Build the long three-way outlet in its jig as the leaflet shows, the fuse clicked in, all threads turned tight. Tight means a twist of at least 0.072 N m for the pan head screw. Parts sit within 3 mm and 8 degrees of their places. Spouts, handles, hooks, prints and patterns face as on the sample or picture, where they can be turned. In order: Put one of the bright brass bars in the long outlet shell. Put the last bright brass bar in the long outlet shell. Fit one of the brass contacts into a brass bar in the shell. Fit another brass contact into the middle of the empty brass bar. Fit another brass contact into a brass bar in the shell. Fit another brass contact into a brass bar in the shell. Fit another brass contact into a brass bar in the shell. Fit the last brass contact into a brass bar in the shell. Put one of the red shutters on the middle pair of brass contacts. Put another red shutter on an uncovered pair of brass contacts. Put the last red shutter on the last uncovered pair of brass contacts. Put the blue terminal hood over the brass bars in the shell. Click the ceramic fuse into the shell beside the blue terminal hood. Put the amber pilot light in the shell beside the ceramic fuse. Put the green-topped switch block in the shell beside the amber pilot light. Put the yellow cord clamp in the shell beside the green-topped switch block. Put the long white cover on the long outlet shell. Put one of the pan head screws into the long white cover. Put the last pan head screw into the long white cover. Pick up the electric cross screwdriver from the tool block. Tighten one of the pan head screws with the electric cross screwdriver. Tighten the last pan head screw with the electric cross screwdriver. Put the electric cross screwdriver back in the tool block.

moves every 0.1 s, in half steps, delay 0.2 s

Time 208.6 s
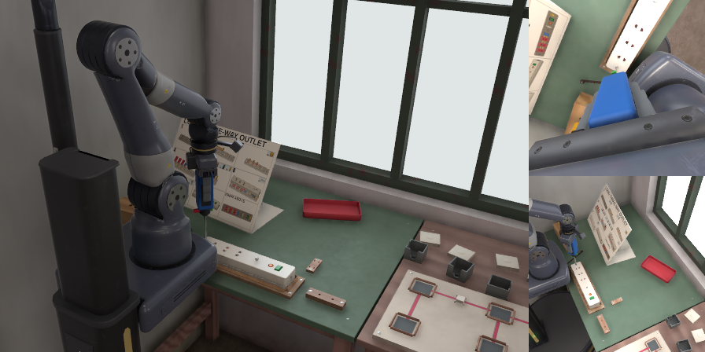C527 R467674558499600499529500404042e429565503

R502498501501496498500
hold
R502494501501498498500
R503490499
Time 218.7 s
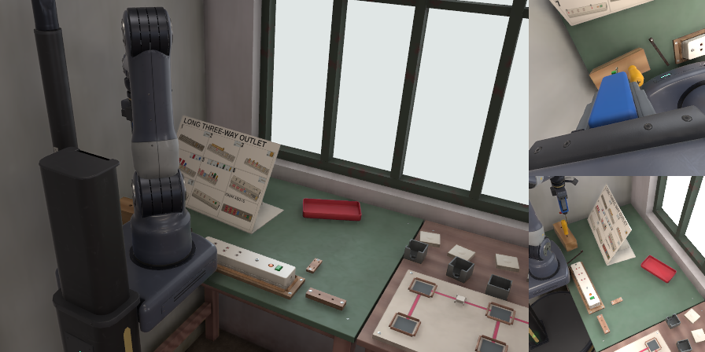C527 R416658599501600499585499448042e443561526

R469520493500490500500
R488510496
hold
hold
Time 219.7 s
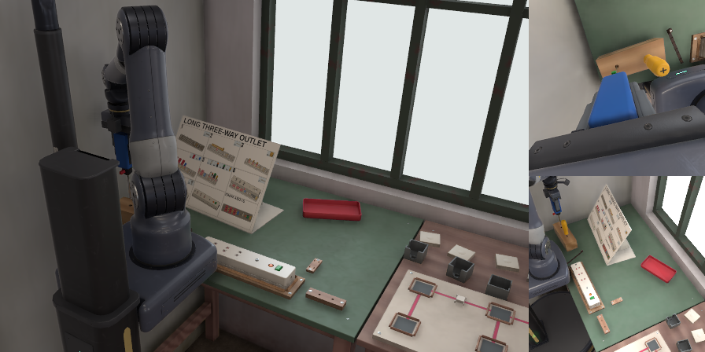C527 R405665597501600499590499457042e439562533

R501524498
R501532498
R501538498
R503544499
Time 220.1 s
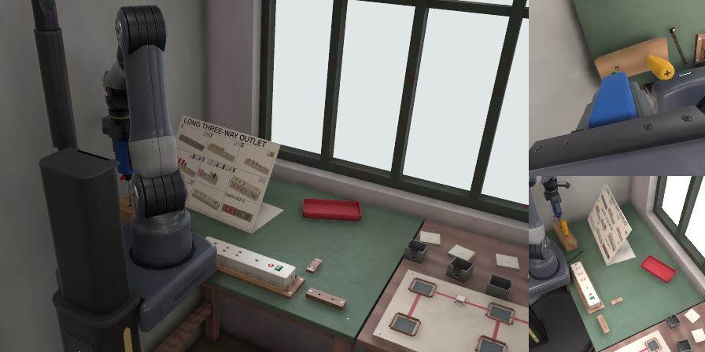C527 R406670597500600500590499457042e438562535

R503542499
R503538499
R501528498
R501516498
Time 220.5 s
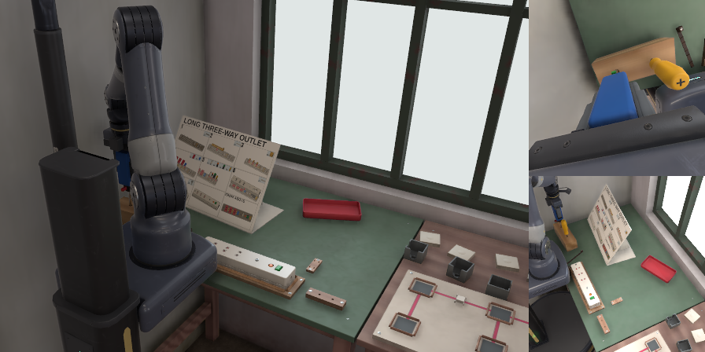C527 R406680597500600499590499457042e434563541

R501508498
R501504498
hold
R503498499
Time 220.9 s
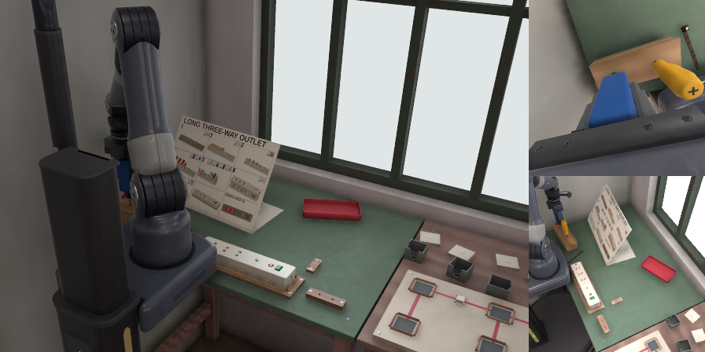C527 R406685597500600500590500457042e433564545

hold
hold
hold
hold
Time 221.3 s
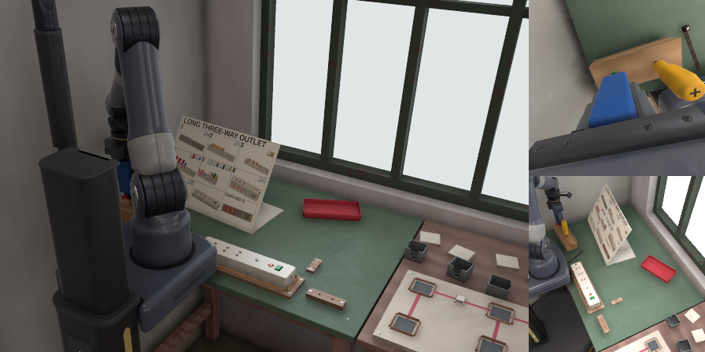C527 R406685597500600499590500457042e432565545

R501496498
R502496497
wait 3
R501498498499500502518
hold
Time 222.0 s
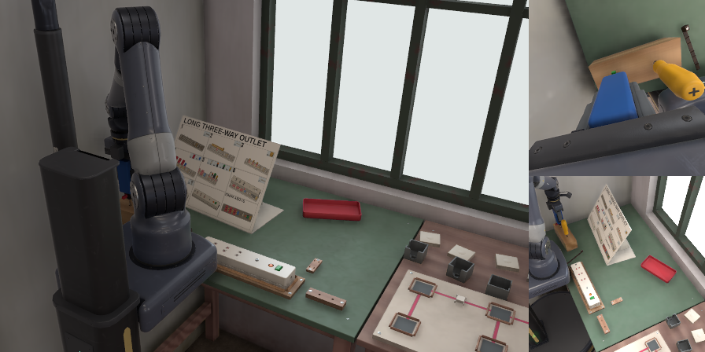C527 R406685596500600500590500457042e433564545

hold
hold
hold
hold
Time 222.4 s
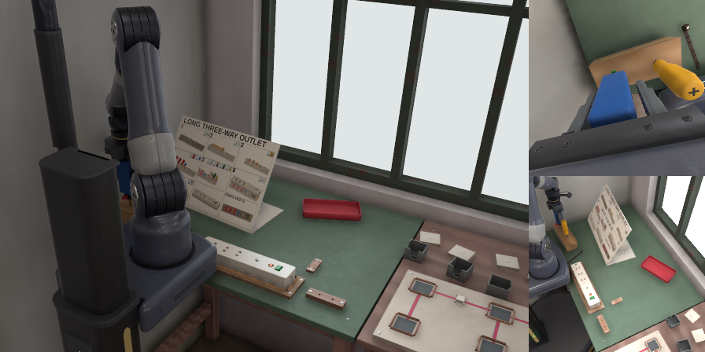C527 R406685596500600499590500457060e433564545

hold
hold
R503494499
R503482499
R501466498
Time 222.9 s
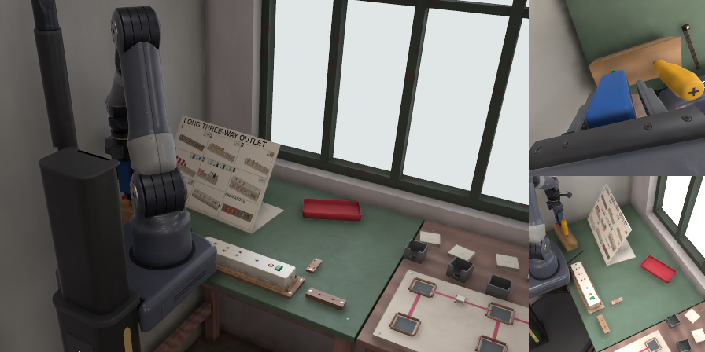C527 R406685596500600499590500457060e433564545

R501452498
R501440498
R503434499
R503438499
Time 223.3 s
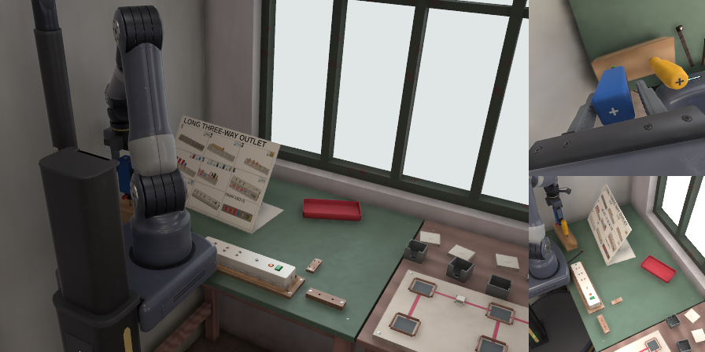C527 R406677596500600499590500457060e435563540

R503442499
R505450493
R509454484
R516462470
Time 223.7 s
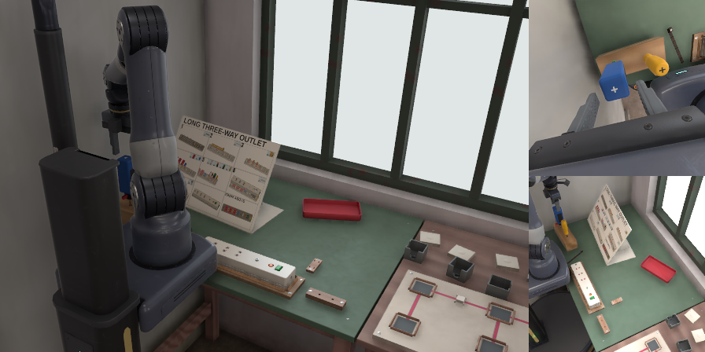C527 R406664596500600499590500457060e439562532

R525472454
R530480443
R532486437
R529490444
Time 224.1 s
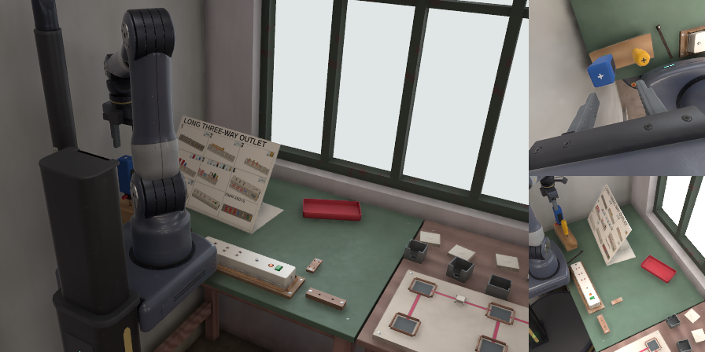C527 R410656589500600499590500457060e444561522

R522494457
R515496474
R507498490
hold
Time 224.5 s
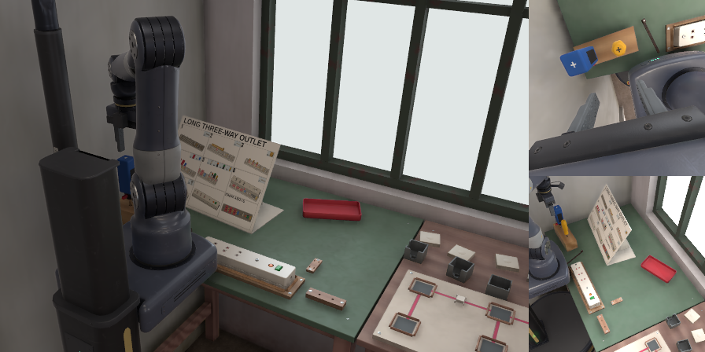C527 R415654579500600500590500457060e451563509

R500500500
hold
hold
hold
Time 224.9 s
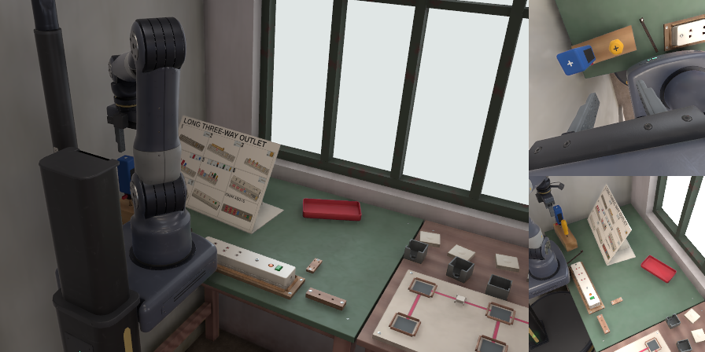C527 R415654578500600499590500457060e452563508

hold
hold
hold
hold
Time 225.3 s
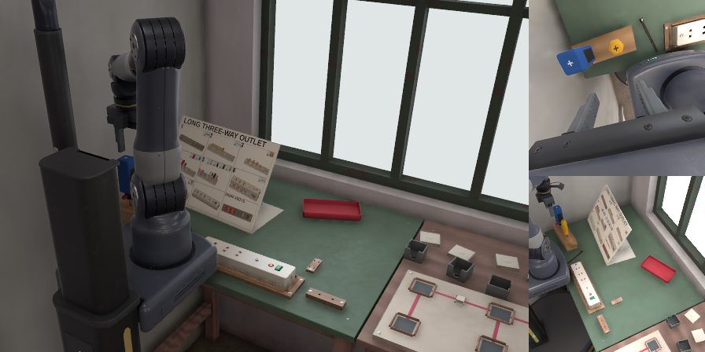C527 R415654578500600499590500457060e452563508

hold
hold
hold
hold
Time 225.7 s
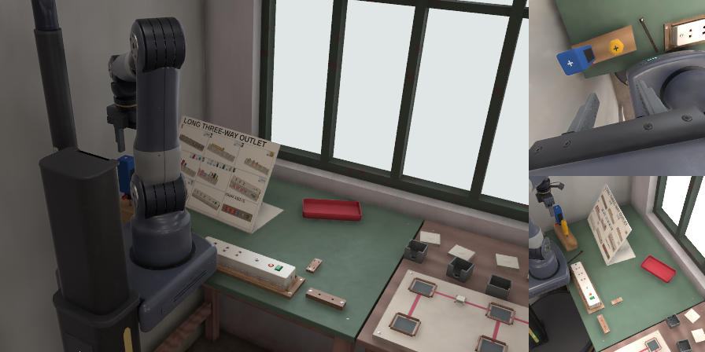C527 R415654578500600499590500457060e452563508

done
